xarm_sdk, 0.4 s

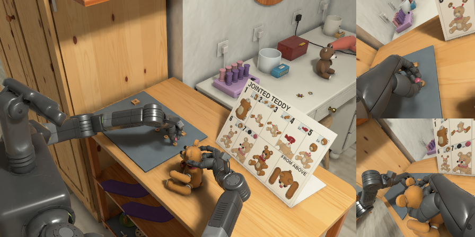R 543 22 148, -52 81 -27, 84 54 0, 34, tips 14 19 123, 14 91 124, 6 45 63, -10 43 56, -22 41 51. L 594 243 48, 8 -1 -100, -85 -52 -6, 7, tips 16 -36 124, 24 -58 125, 6 -59 125, -10 -40 61, -21 -40 55. Base. Camera 27 -764 1028, 40 69 -61, 86 -51 -1
right.set_servo_cartesian([542.9, 21.7, 148.0, -179.2, -74.1, 121.7])
right.set_gripper_position(300)
right.move_thumb(14.4, 19.0, 123.4)
right.move_index(14.3, 90.7, 123.6)
right.move_middle(6.3, 45.1, 62.6)
right.move_ring(-10.3, 42.9, 55.8)
right.move_little(-21.7, 41.4, 50.9)
left.set_servo_cartesian([593.9, 242.9, 47.8, -176.4, -2.7, -58.9])
left.set_gripper_position(66)
left.move_thumb(15.7, -35.9, 123.6)
left.move_index(23.8, -58.0, 124.7)
left.move_middle(5.6, -58.6, 124.5)
left.move_ring(-9.6, -40.4, 60.9)
left.move_little(-20.8, -40.0, 55.0)
base.move(0.0, 0.0, 0.0)

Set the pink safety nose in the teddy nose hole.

right.set_servo_cartesian([542.5, 22.1, 147.2, -178.9, -74.1, 121.4])
right.set_gripper_position(166)
right.move_thumb(17.9, 57.0, 109.3)
right.move_index(21.2, 33.5, 108.6)
right.move_middle(6.3, 44.3, 63.2)
right.move_ring(-10.5, 43.2, 55.6)
right.move_little(-21.3, 41.4, 50.9)
left.set_servo_cartesian([580.4, 227.4, 82.3, -176.3, -19.2, -59.0])
left.set_gripper_position(0)
left.move_thumb(16.8, -51.9, 117.5)
left.move_index(22.2, -50.6, 122.0)
left.move_middle(5.8, -49.7, 120.8)
left.move_ring(-9.6, -41.4, 57.3)
left.move_little(-21.1, -40.7, 52.0)
